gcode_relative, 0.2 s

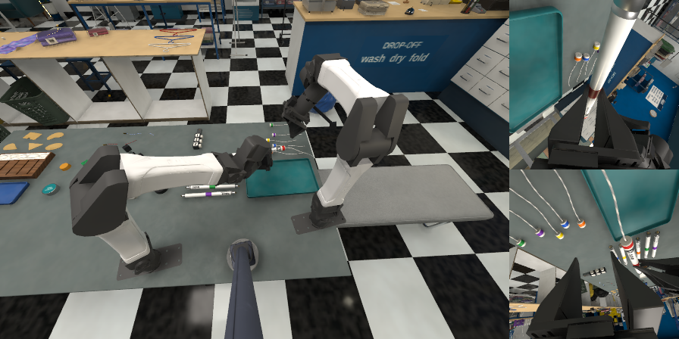R 365 -282 991, 14 45 -88, -93 38 5, 45. L 330 -110 951, 67 -53 -52, 61 -2 79, 15. Camera -90 -17 1454, 56 -13 -82, -23 -97 0

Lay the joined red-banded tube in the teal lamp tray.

T1 G91 G1 X7.7 Y-29.6 Z-13.3 A0.2 B1.9 C-5.3 S44.7
T2 G91 G1 X-7.6 Y-21.5 Z-5.0 A0.9 B7.4 C-0.6 S4.5
